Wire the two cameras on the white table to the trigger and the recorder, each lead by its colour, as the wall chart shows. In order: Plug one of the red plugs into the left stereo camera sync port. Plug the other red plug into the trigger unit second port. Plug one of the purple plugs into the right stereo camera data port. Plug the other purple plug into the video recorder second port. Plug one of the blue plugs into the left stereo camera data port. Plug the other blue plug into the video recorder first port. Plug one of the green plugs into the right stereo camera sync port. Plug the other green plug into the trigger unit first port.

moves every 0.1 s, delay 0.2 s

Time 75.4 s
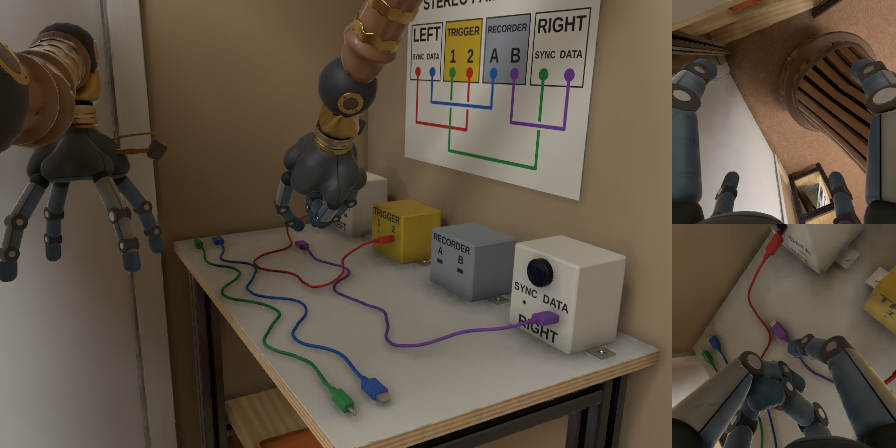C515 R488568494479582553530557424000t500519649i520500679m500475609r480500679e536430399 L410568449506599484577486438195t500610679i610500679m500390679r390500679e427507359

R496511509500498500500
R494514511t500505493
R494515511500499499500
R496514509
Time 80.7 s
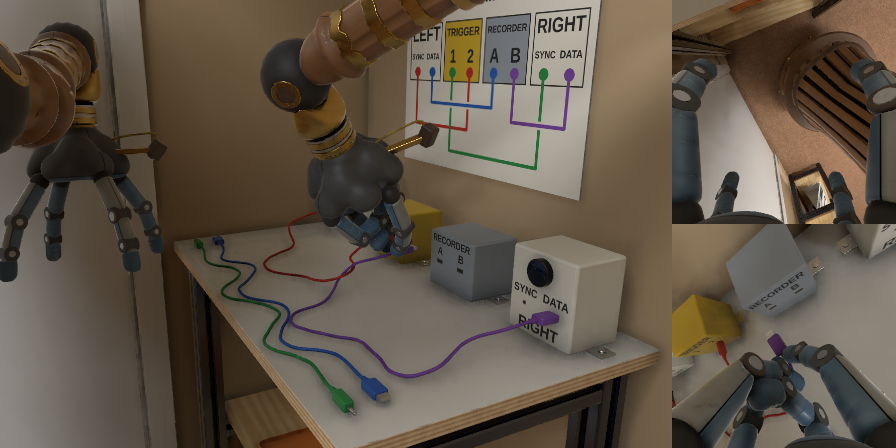C515 R519564447544582537436557448000t500518651i510501679m500476610r490500679e556454362 L410568449506599484577486438195t500610679i610500679m500390679r390500679e427507359

R508509485499511499500
R505506490500507499500
R502503494500505499500
R500501498t500504495i498497499r502501499
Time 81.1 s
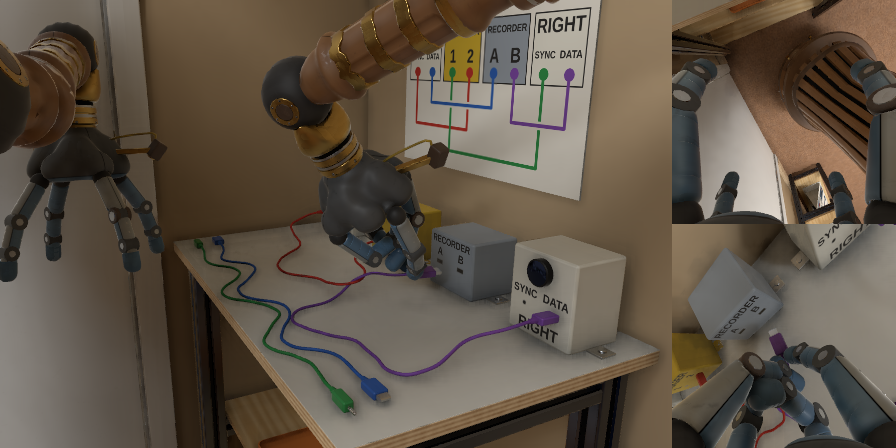C515 R524569438551582527427557462000t500519651i507503677m500476609r493499677e555462357 L410568449506599484577486438195t500610679i610500679m500390679r390500679e427507359

hold
Rt500504496
Rt500504497
Rt500504496
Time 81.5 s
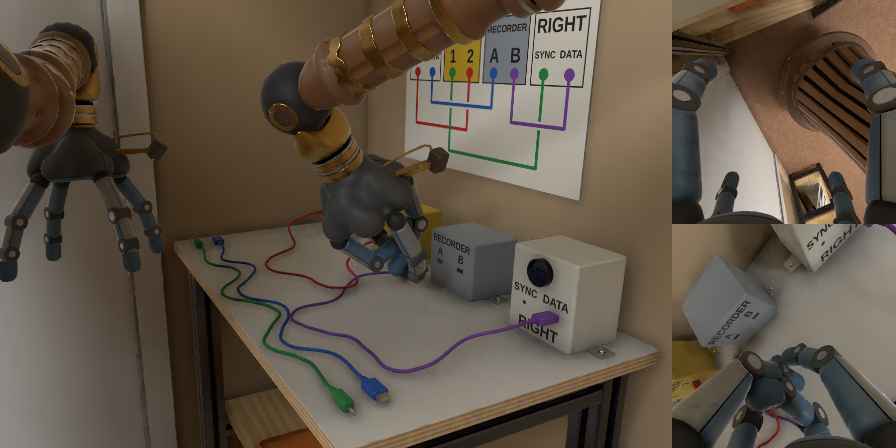C515 R524570438552582526427558464000t500518651i508502677m500476609r492498677e554463357 L410568449506599484577486438195t500610679i610500679m500390679r390500679e427507359

Rt500505494i506498501r494502501
Rt500504494m500498503
Rt500504494i506499501r494501501
Rt500504494i506500501r494500501
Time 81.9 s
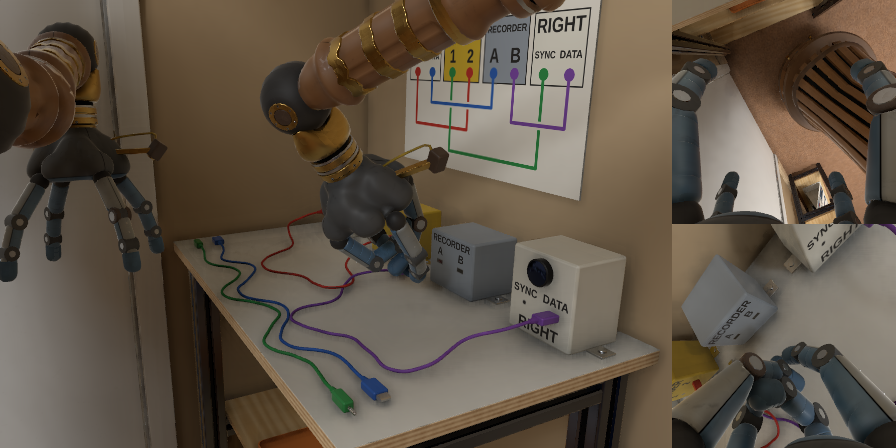C515 R524569438552582526427558464000t500519650i512500678m500476609r489500678e554463357 L410568449506599484577486438195t500610679i610500679m500390679r390500679e427507359

Ri507500501r494500500
Rt500504495r495500500
Rt500504496
Ri501500500r498500501
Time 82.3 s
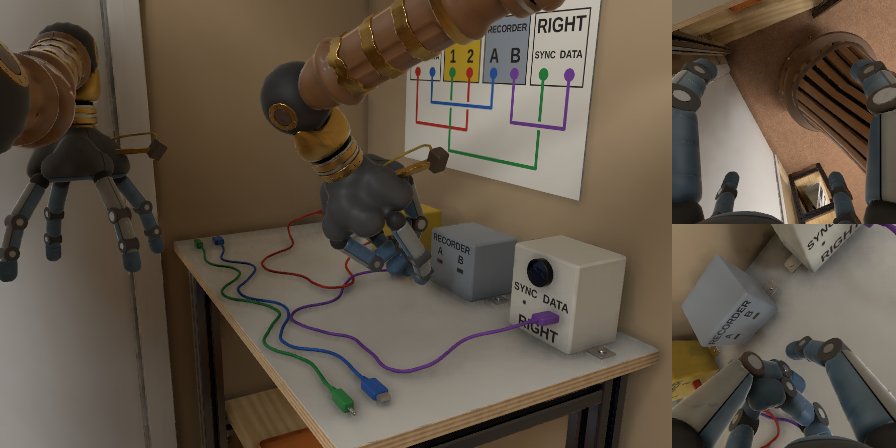C515 R524569438552582526427558464000t500519648i519500679m500476609r482500678e554463357 L410568449506599484577486438195t500610679i610500679m500390679r390500679e427507359

Rt500504497
Rt500504497
Rt500504497m500499504
hold
Rt500505493
Rt500504494m500498503
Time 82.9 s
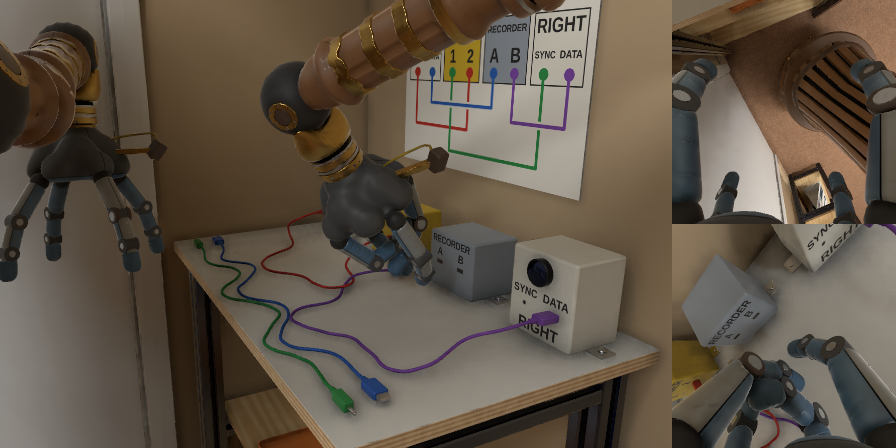C515 R524569438552582526427558464000t500518651i520500679m500476610r480500679e554463357 L410568449506599484577486438195t500610679i610500679m500390679r390500679e427507359

Rt500504494
Rt500504494
R498499500
Rt500504496
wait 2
R498496500t500504497
R495493499m500499504
R490488496t500504497
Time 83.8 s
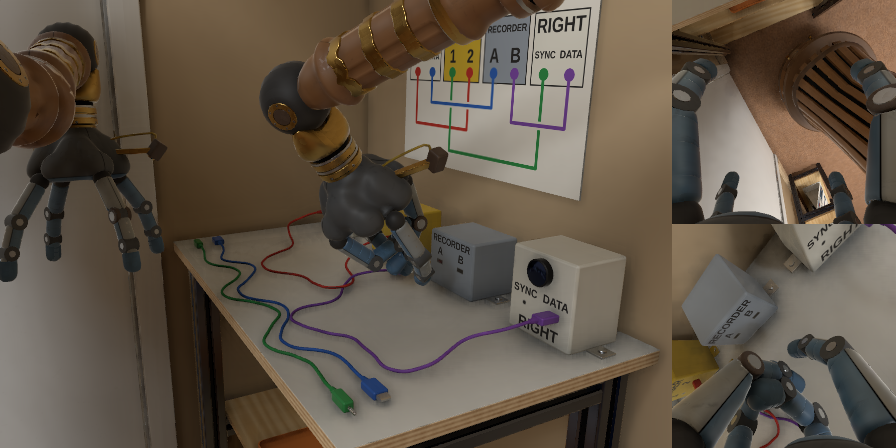C515 R524569438552582526427558464000t500519649i520500679m500475609r480500679e554463357 L410568449506599484577486438195t500610679i610500679m500390679r390500679e427507359

R484483492
R475479488t500505493
R468478485t500504494m500498503
R465481484t500504494
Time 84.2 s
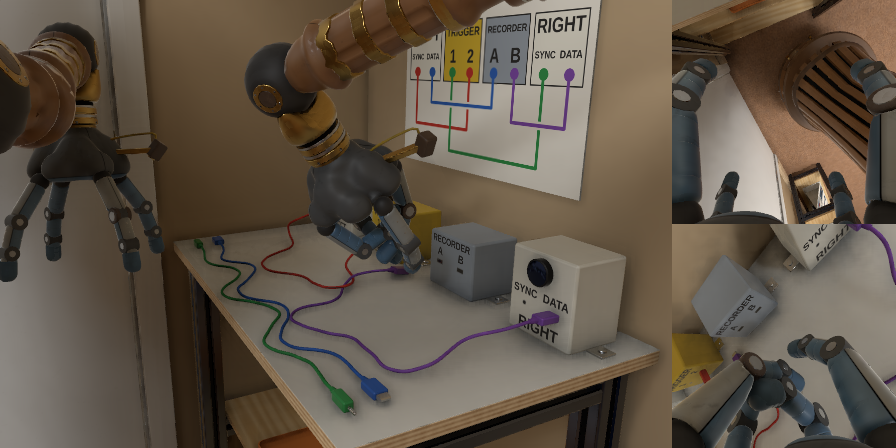C515 R517562434551582526427558464000t500519650i520500679m500476609r480500679e555461358 L410568449506599484577486438195t500610679i610500679m500390679r390500679e427507359

R467484485t500504494
R476489489t500504495
R485493493
R492496496t500504496
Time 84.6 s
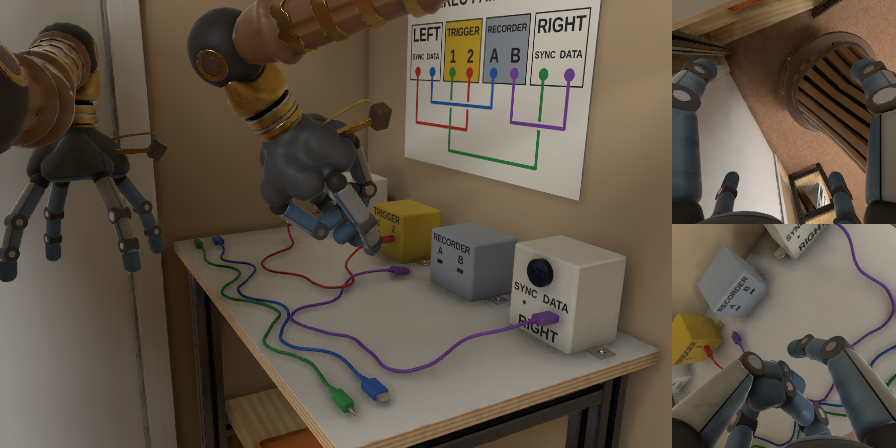C515 R505555428551582526427558464000t500519648i520500679m500476609r480500679e553463361 L410568449506599484577486438195t500610679i610500679m500390679r390500679e427507359

Rt500504496
Rt500504497m500499504
Rt500504497
R499500501t500504497
R500501505
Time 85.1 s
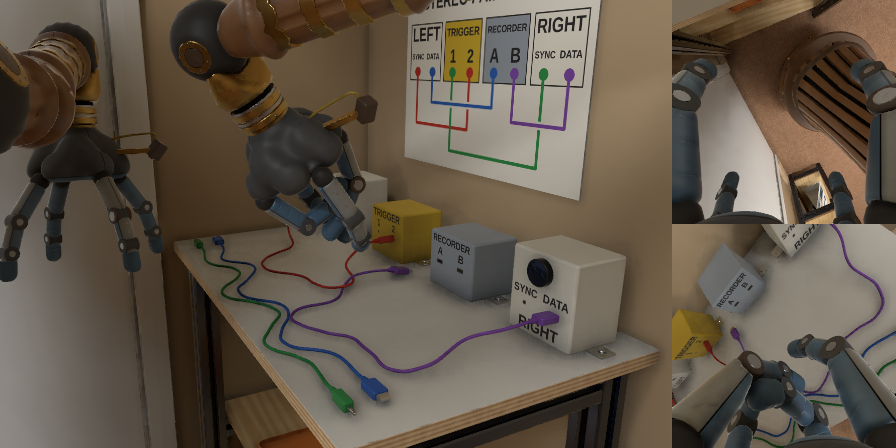C515 R503554427552582526427558464000t500518650i520500679m500475609r480500679e552464361 L410568449506599484577486438195t500610679i610500679m500390679r390500679e427507359

R501503510t500505493
R503507518t500504494m500498503
R505509526t500504494
R508511533500499500500t500504494
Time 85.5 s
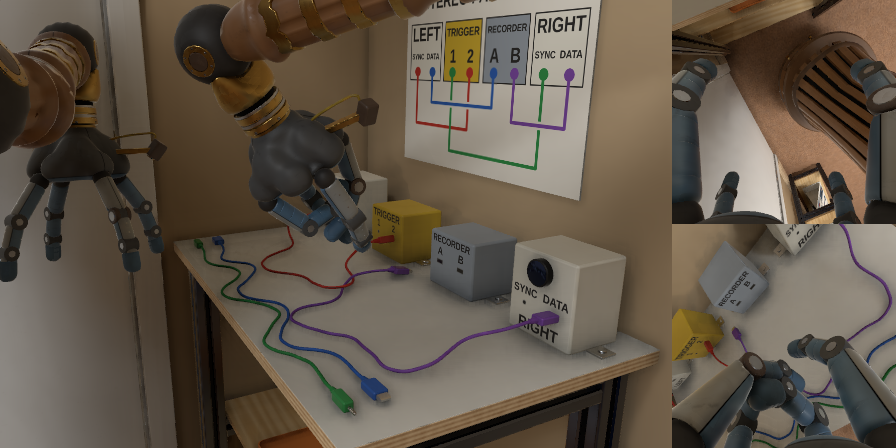C515 R504556432552582526427558464000t500519649i520500679m500476609r480500679e551464364 L410568449506599485577486438195t500610679i610500679m500390679r390500679e427507359

R509513536t500504495
R510514538
R510514538t500504496
R510513537501499501500t500504496
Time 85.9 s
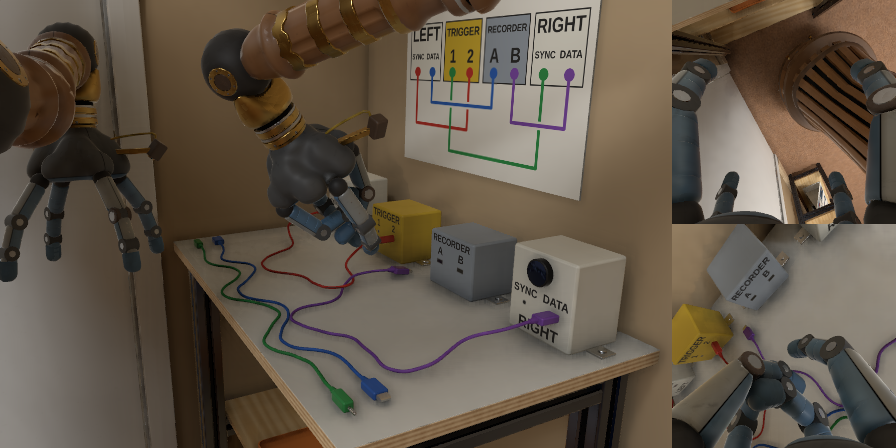C515 R508562447552582525427558463000t500519648i520500679m500476609r480500679e547466370 L410568449506599485577486438195t500610679i610500679m500390679r390500679e427507359

R510514535501498501500t500504497m500499504
R511516530t500504497
R511517524t500504497
R510517516e493504508
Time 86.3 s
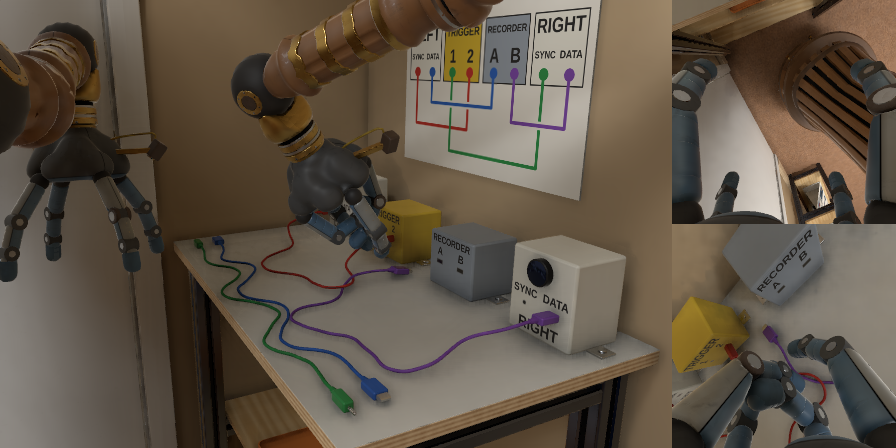C515 R513569462551582526427557462000t500518650i520500679m500475609r480500679e543468377 L410568449506599485577486438195t500610679i610500679m500390679r390500679e427507359

R510517509t500505493
R507514504t500505494
R503510502t500505494
R500506501t500504494
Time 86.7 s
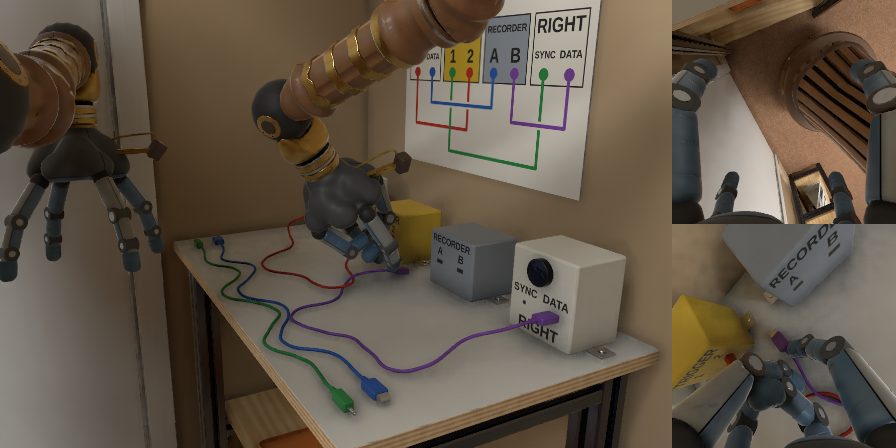C515 R518577468551582526427557462000t500519649i520500679m500476609r480500679e540470379 L410568449506599484577486438195t500610679i610500679m500390679r390500679e427507359

R500504500t500504495
hold
hold
Rt500504496
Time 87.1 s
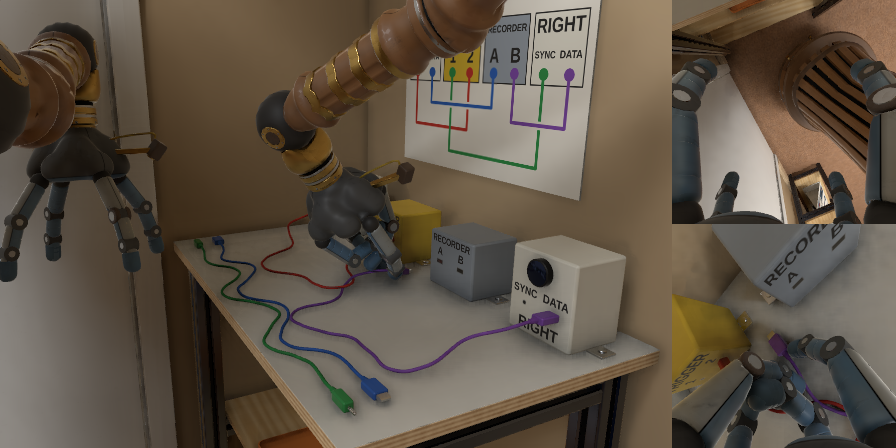C515 R518579468551582527427557462000t500519648i520500679m500476609r480500679e540471379 L410568449506599484577486438195t500610679i610500679m500390679r390500679e427507359

Rt500504497
Rt500504497i494500500r498501500
Rt500504497r506501499
Ri494500500
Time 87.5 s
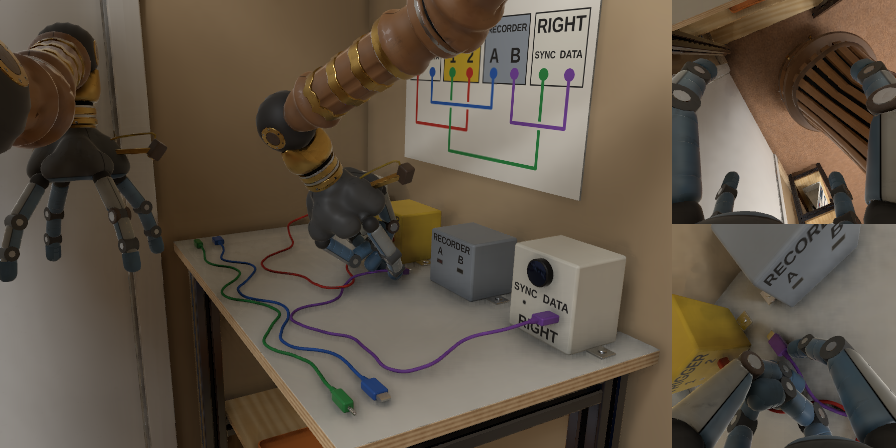C515 R518579468551582527427557462000t500518651i519500679m500476609r480500679e540471379 L410568449506599484577486438195t500610679i610500679m500390679r390500679e427507359

Rt500505493i494501499
Rt500504494i494501499m500498503r506500499
Rt500504494i494501499r506499499
Rt500504494i492501497r507499498
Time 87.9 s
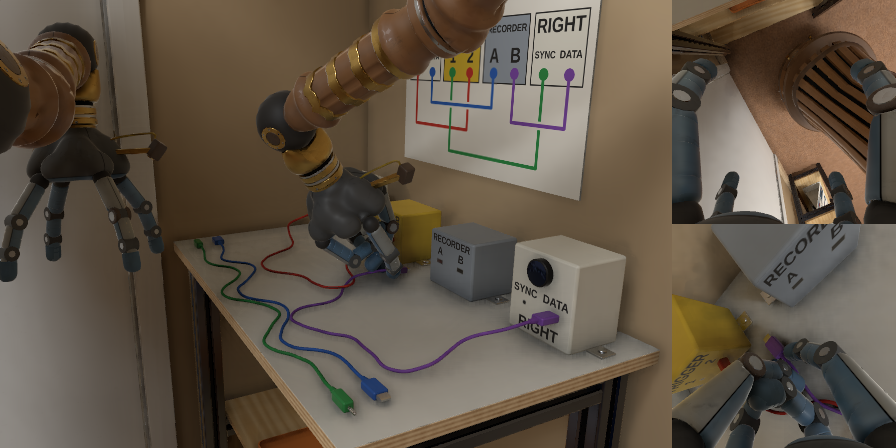C515 R518579468551582527427557462000t500519649i512500679m500476609r486501678e540471379 L410568449506599484577486438195t500610679i610500679m500390679r390500679e427507359

Rt500504495i490501495r507499498
Ri487501493r508499497
Rt500504496i487501492r510499496
Rr512499494
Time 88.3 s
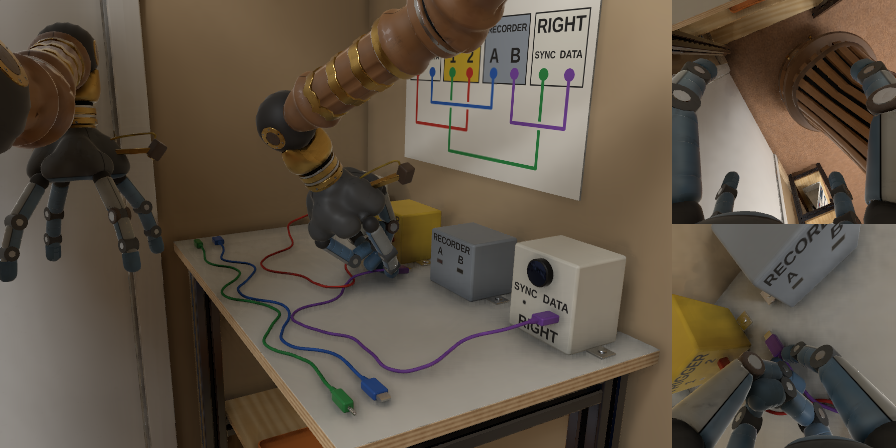C515 R518579468551582527427557462000t500519648i509500679m500476609r488500679e540471379 L410568449506599484577486438195t500610679i610500679m500390679r390500679e427507359

Rt500504497m500499504r513499493
Rt500504497r513499492
Rt500504497
hold
R500500499
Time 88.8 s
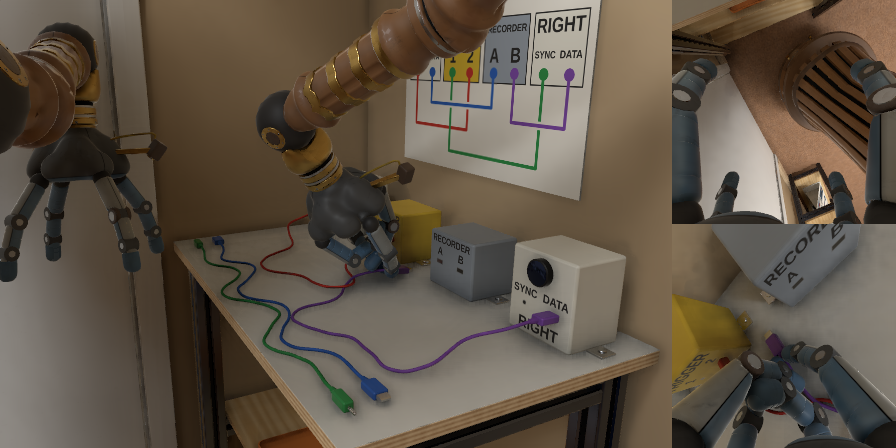C515 R518579468551582527427557462000t500518650i510500679m500476609r489500679e540471379 L410568449506599484577486438195t500610679i610500679m500390679r390500679e427507359

hold
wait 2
R499498498
R499495497
R498491494
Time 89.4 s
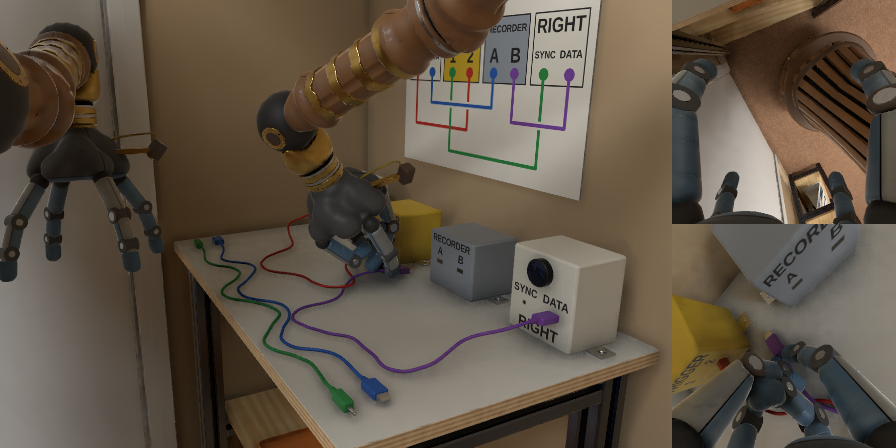C515 R518579468551582527427557462000t500519651i510500679m500476609r489500679e540471378 L410568449506599484577486438195t500610679i610500679m500390679r390500679e427507359

R498488489
R498487482500501500500
R500487476
R502489472499501499500
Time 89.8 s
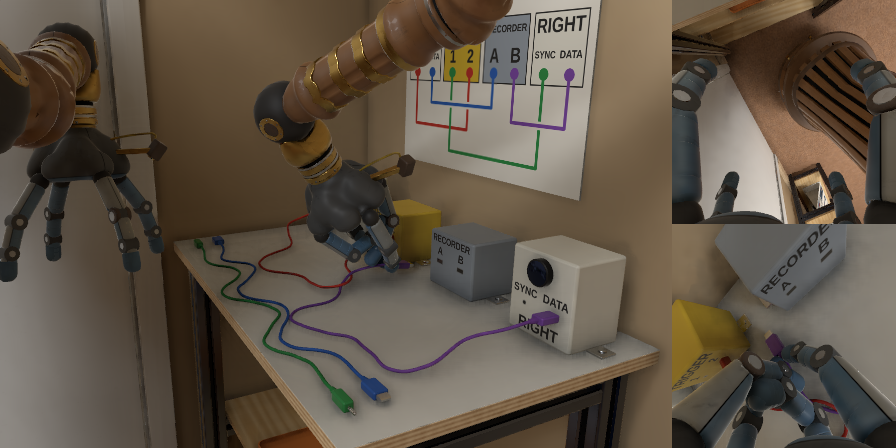C515 R518574463551582527427557463000t500519651i510500679m500476609r489500679e543469375 L410568449506599484577486438195t500610679i610500679m500390679r390500679e427507359

R506491470
R508494468
R509496468
R509496471
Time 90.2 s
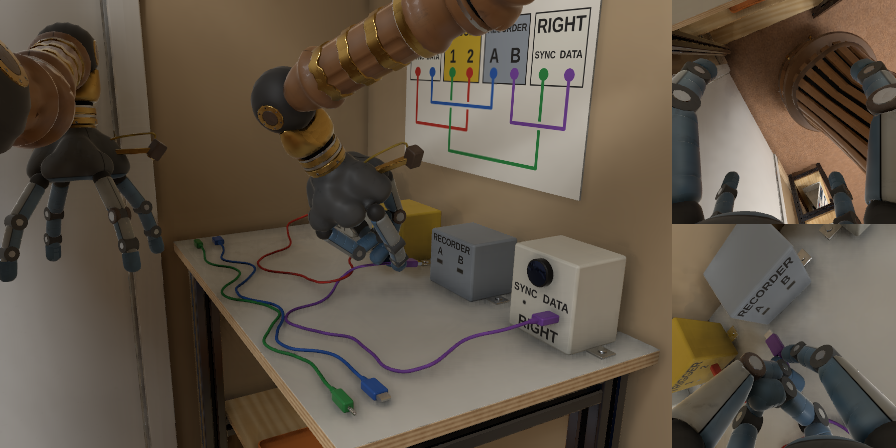C515 R520571450551582526427558463000t500518651i510500679m500476609r489500679e549466366 L410568449506599484577486438195t500610679i610500679m500390679r390500679e427507359

R508497475
R505498482
R503498489
R501499495
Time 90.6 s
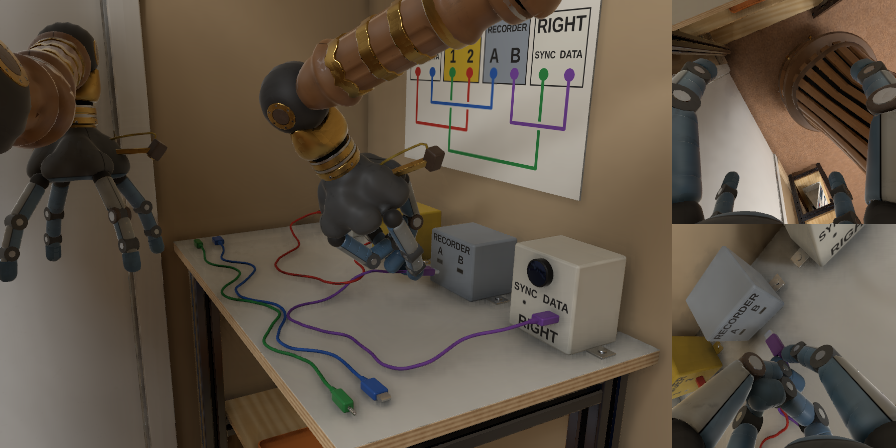C515 R524570440551582526427557463000t500519651i510500679m500476609r489500679e553464358 L410568449506599484577486438195t500610679i610500679m500390679r390500679e427507359

hold
hold
hold
hold
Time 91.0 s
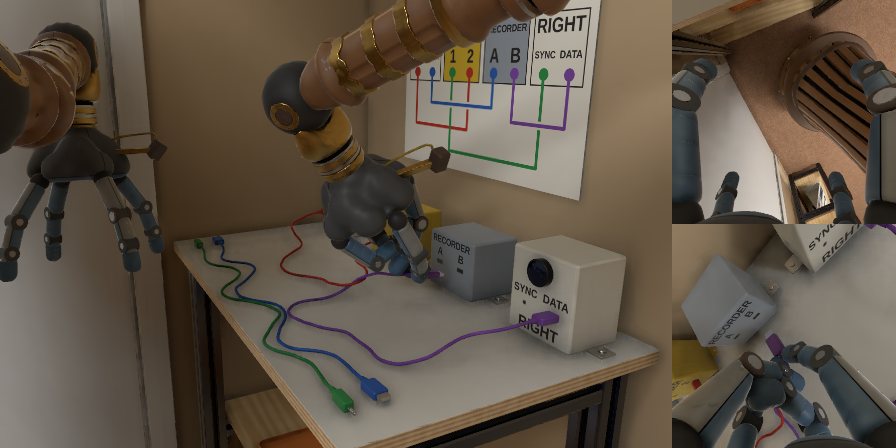C515 R525570438551582526427557463000t500518651i510500679m500476609r489500679e554464356 L410568449506599484577486438195t500610679i610500679m500390679r390500679e427507359

hold
R498498500
hold
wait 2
R501500501
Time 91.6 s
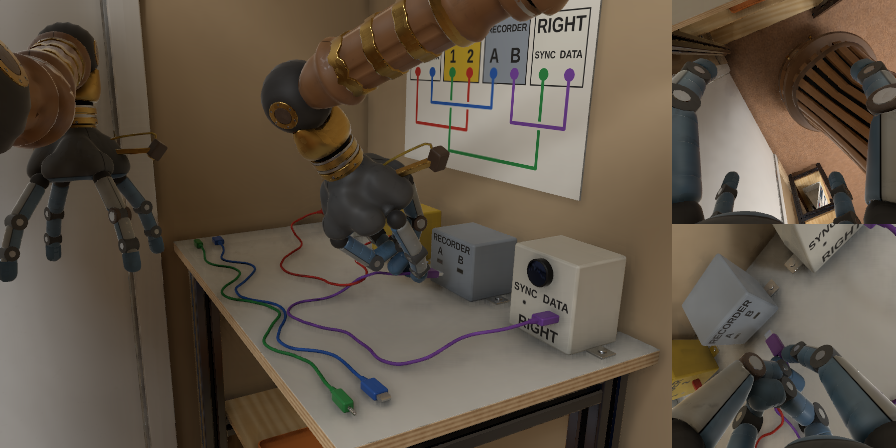C515 R524569438551582526427557463000t500519650i510500679m500476609r489500679e554464356 L410568449506599484577486438195t500610679i610500679m500390679r390500679e427507359

R504500502500499500500
R507500503501498500500
R509500503501497500500
R510501503
R510501504500498500500
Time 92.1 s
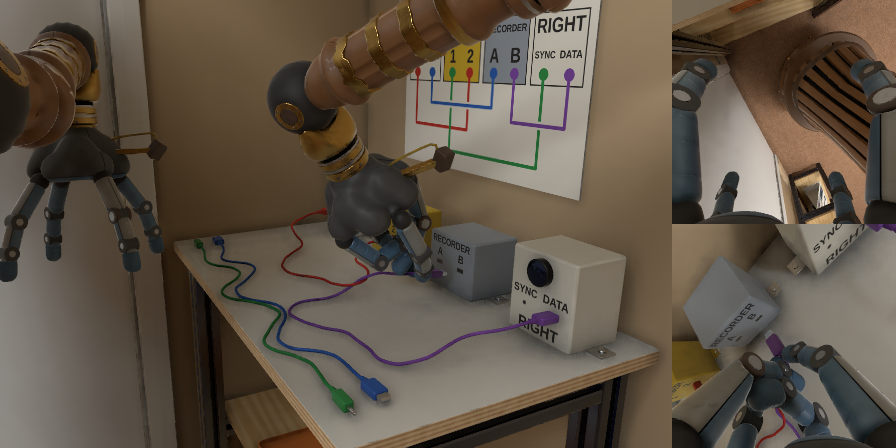C515 R527570439551582527428558462000t500519651i510500679m500476609r489500679e555462355 L410568449506599484577486438195t500610679i610500679m500390679r390500679e427507359

R508500504
R506499503
R504499502
R502499501e500496504
